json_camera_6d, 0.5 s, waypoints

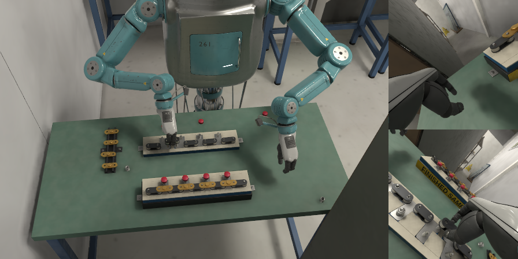R -84 40 1396, 1 63 78, 12 77 -63, 4, tips 15 33 124, 16 60 125, 7 45 63. L 315 129 1317, 1 63 77, -27 -74 61, 12, tips 15 -27 124, 16 -66 125, 6 -44 74. Base. Camera 1170, -1 -63 -78
{"right": {"position": [-0.084, 0.040, 1.396], "rotation": [0.993, -0.096, 0.069, 0.117, 0.771, -0.627], "gripper": 0.004, "thumb": [0.015, 0.033, 0.124], "index": [0.016, 0.060, 0.125], "middle": [0.007, 0.045, 0.063]}, "left": {"position": [0.315, 0.129, 1.317], "rotation": [-0.964, 0.212, -0.163, -0.267, -0.745, 0.612], "gripper": 0.012, "thumb": [0.015, -0.027, 0.124], "index": [0.016, -0.066, 0.125], "middle": [0.006, -0.044, 0.074]}, "base": [0.000, 0.000, 0.000]}

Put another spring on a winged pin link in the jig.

{"right": {"position": [-0.084, 0.039, 1.396], "rotation": [0.993, -0.096, 0.069, 0.118, 0.771, -0.626], "gripper": 0.000, "thumb": [0.017, 0.043, 0.121], "index": [0.018, 0.051, 0.123], "middle": [0.006, 0.045, 0.063]}, "left": {"position": [0.412, 0.191, 1.272], "rotation": [-0.943, 0.260, -0.208, -0.333, -0.727, 0.600], "gripper": 0.013, "thumb": [0.015, -0.027, 0.124], "index": [0.016, -0.066, 0.125], "middle": [0.006, -0.044, 0.074]}, "base": [0.000, 0.000, 0.000]}
